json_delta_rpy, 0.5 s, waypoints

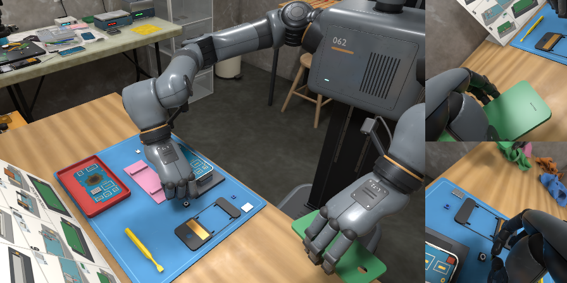R 630 -153 841, -2 -7 -100, 25 97 -7, 0, tips 17 37 108, 25 55 109, 6 44 65, -13 41 58. L 570 165 910, -1 1 -100, -94 34 1, 68, tips 17 -6 124, 27 -90 125, 6 -90 125, -16 -90 121. Camera 933 226 1355, -58 -54 -61, -67 74 -1

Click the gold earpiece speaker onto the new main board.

{"right": {"position": {"x": -64.2, "y": -27.1, "z": -1.1}, "rotation": {"roll": 0.1, "pitch": 0.4, "yaw": -1.3}, "thumb": {"thumb_x": 2.1, "thumb_y": 9.9, "thumb_z": -5.0}, "index": {"index_x": -1.0, "index_y": -9.0, "index_z": -5.9}, "middle": {"middle_x": 0.0, "middle_y": 1.0, "middle_z": -1.8}, "ring": {"ring_x": 0.0, "ring_y": 2.2, "ring_z": -1.7}}, "left": {"position": {"x": -0.4, "y": -1.2, "z": 0.7}, "rotation": {"roll": 0.1, "pitch": -0.1, "yaw": 0.0}, "grip": 0.53, "thumb": {"thumb_x": 0.2, "thumb_y": -13.2, "thumb_z": -0.4}, "index": {"index_x": 2.0, "index_y": 6.2, "index_z": -0.4}, "middle": {"middle_x": 0.0, "middle_y": 4.6, "middle_z": -0.4}, "ring": {"ring_x": -2.0, "ring_y": 0.8, "ring_z": 0.3}}}
